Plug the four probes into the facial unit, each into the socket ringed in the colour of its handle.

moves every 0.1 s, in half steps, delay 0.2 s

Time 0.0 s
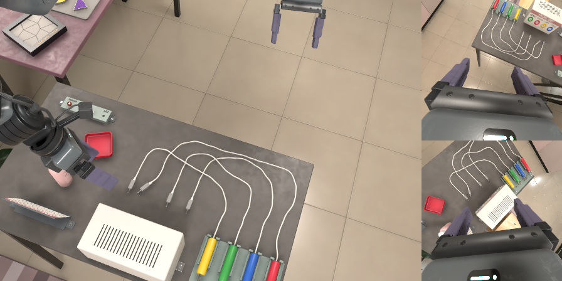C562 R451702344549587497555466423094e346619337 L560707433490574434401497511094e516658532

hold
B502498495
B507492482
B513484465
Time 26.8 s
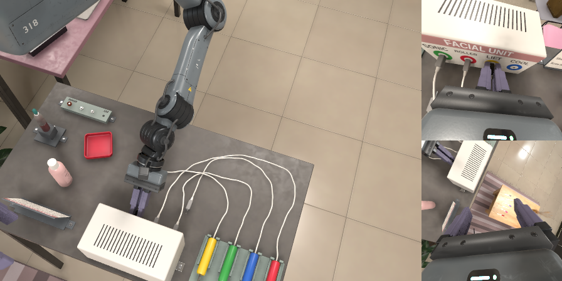C562 R411702306545587480525466409094e310619336 L459766340473562426406500534010e504711463

L500500500
hold
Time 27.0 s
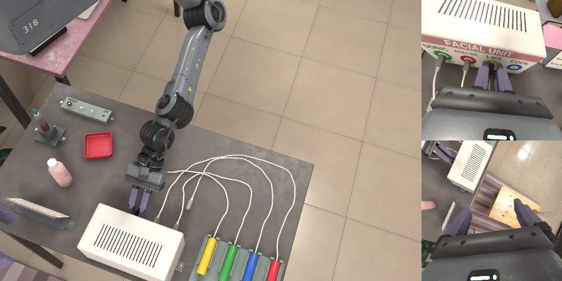C562 R411702306545587480525466409094e310619336 L459766340473562426406500534024e504711463

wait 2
L506484513500500500511e504500519
L514468528500500500519
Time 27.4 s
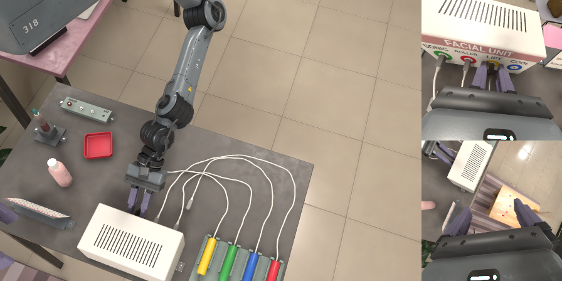C562 R411702306545587480525466409094e310619336 L459766340473562426406500534024e504711463

L539468538
L566474537
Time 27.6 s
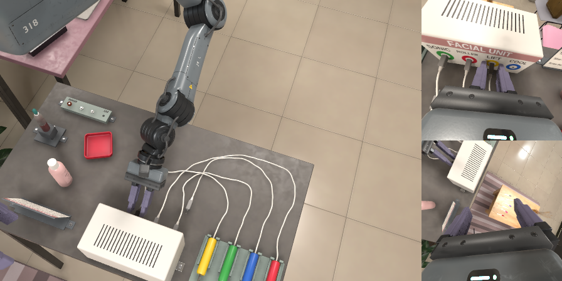C562 R411701306545587480525466409094e310619336 L459764341473561426406500534024e504711464

L587486532498500502500
L595498527
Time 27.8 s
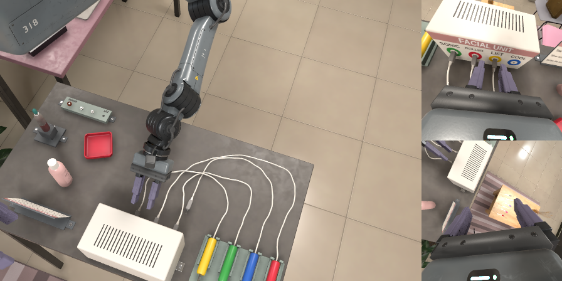C562 R411702306545587480525466409094e310619336 L465760346473562426406500534040e507710469

L600502523
L598502521500502500500
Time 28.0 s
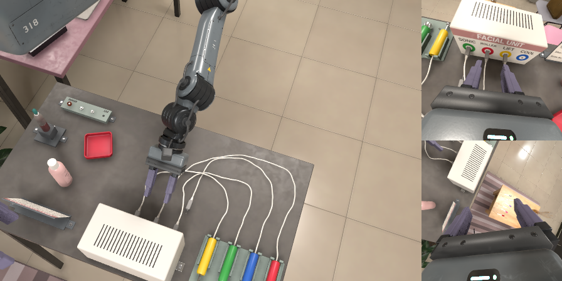C562 R411702306545587480525466409094e310619336 L475759350473561425406500534043e511706474

L579502516
L551502513
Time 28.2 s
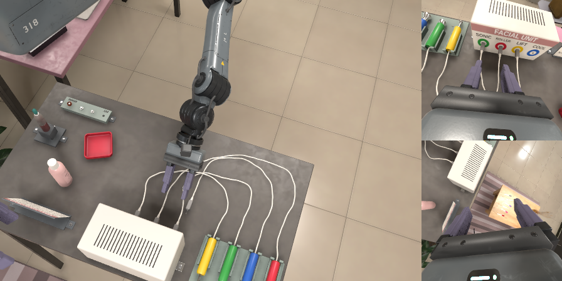C562 R411702306545587480525466409094e310619336 L486759352473561425406500534043e515703477

L523502507498500500500
L508500501
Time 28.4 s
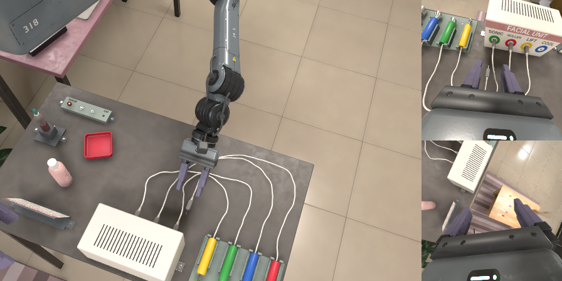C562 R411702306545587480525466409094e310619336 L494759354472561426406500535043e518700479

hold
hold
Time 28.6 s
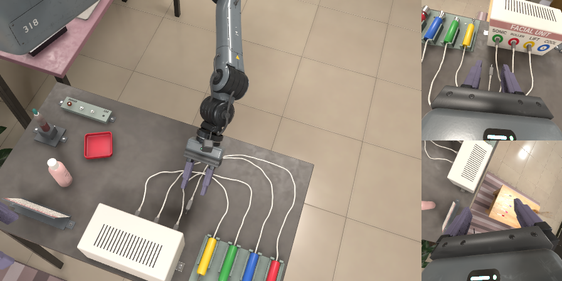C562 R411702306545587480525466409094e310619336 L496759355472560425406500535043e518699480

L497516496500500500475
L493532491
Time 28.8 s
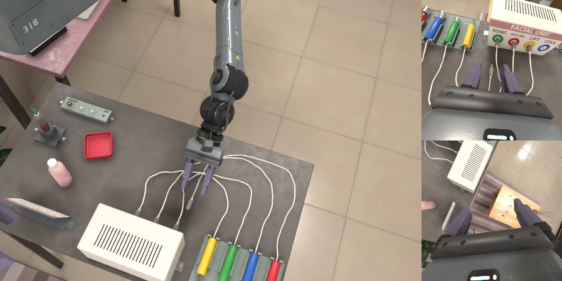C562 R411702306545587480525466409094e310619336 L496759355472560425406500535043e518699480

L489538489
L491538489
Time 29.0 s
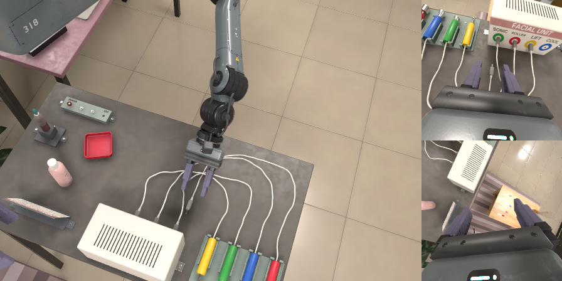C562 R411702306545587480525466409094e310619336 L496762354472560425406500535043e518700479

L491538491
L493536491502498500500
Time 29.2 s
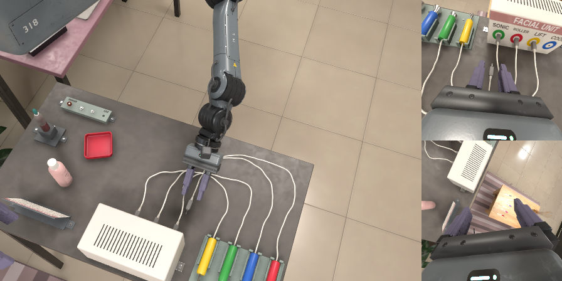C562 R411702306545587480525466409094e310619336 L495766353472560425406500535025e517702477

L497532494
L498528498500500500500
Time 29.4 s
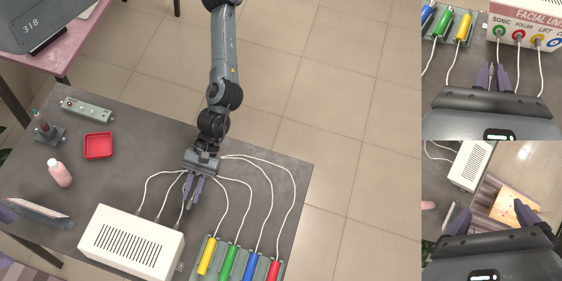C562 R411702306545587480525466409094e310619336 L494770352472560425406500535018e515703475

L498516500
hold
